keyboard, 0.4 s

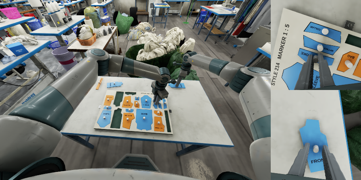R 377 602 598, 0 100 0, 42 0 91, 32. L 153 596 398, 0 100 -1, 38 -1 -93, 13. Base. Head 4 49. Camera 626, 0 75 66, 100 0 0

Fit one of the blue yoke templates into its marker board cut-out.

R> f1 L> f1 s1 x13
